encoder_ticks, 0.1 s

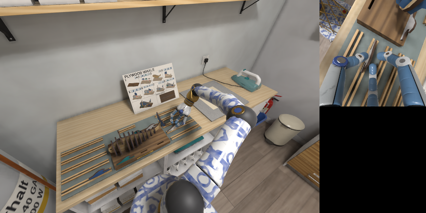R joints -100 -68 -115 81 -30 80 -17, 446 -254 76, -1 54 -84, 100 -1 -2, 22, tips 0 -19 146, 16 10 147, -17 10 147. Torso joints 521. Base. Camera 12 110 731, 64 -36 -68, -50 -87 0
913,1279,742,2966,1707,2955,1859,22,0,-19,146,16,10,147,-17,10,147,521,0,0,2048

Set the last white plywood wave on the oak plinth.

909,1259,731,2968,1690,2935,1850,14,0,-15,147,12,7,147,-12,7,147,521,0,0,2048
